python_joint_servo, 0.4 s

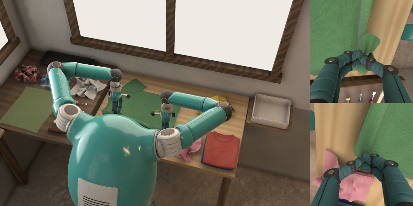R joints 88 58 -76 121 86 -83 64, 362 -133 811, -15 0 -99, 94 30 -14, 0, tips 0 -6 142, 12 7 144, -12 7 144. L joints 97 64 -80 117 98 -82 76, 384 158 854, -20 0 -98, -98 -5 20, 0, tips 0 5 142, 12 -7 145, -12 -8 145. Torso joints 430. Base. Camera -800 -470 2407, 63 21 -75, 30 -95 -2
right.servo_j([1.530, 1.017, -1.329, 2.113, 1.508, -1.445, 1.119])
right.gripper.move(0.000)
right.move_thumb(0.000, -0.006, 0.142)
right.move_index(0.012, 0.007, 0.144)
right.move_middle(-0.012, 0.007, 0.144)
left.servo_j([1.689, 1.116, -1.400, 2.047, 1.710, -1.431, 1.329])
left.gripper.move(0.000)
left.move_thumb(0.000, 0.005, 0.142)
left.move_index(0.012, -0.007, 0.145)
left.move_middle(-0.012, -0.008, 0.145)
torso.move(0.430)
base.move(0.000, 0.000, 0.000)

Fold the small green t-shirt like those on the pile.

right.servo_j([1.550, 1.000, -1.295, 1.935, 1.676, -1.506, 1.166])
right.move_thumb(0.000, 0.008, 0.134)
right.move_index(0.012, -0.006, 0.138)
right.move_middle(-0.012, -0.005, 0.139)
left.servo_j([1.688, 1.076, -1.391, 1.930, 1.793, -1.486, 1.187])
left.move_thumb(0.000, -0.010, 0.134)
left.move_index(0.012, 0.005, 0.138)
left.move_middle(-0.012, 0.005, 0.139)
